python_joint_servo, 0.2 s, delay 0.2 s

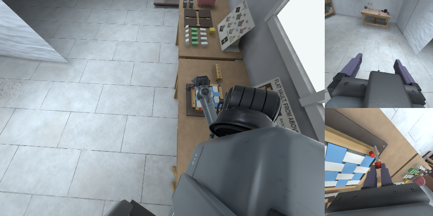R joints -20 -9 53 117 7 -69 55, 180 -618 132, 12 -51 -85, 90 -30 31, 16. L joints 29 8 20 128 -12 -88 8, 566 425 578, 88 31 -35, 32 -95 -2, 94. Torso joints 528. Base. Head -62 69. Camera 186 -49 875, 17 -32 -93, -88 -47 0
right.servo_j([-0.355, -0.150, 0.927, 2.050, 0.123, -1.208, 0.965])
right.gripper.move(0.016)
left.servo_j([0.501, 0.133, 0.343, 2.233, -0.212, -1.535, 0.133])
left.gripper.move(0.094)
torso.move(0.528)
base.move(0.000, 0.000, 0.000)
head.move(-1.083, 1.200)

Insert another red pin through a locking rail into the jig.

right.servo_j([-0.815, -0.168, 0.422, 2.215, 0.623, -0.697, 0.592])
right.gripper.move(0.000)
left.servo_j([0.499, 0.134, 0.341, 2.235, -0.212, -1.535, 0.135])
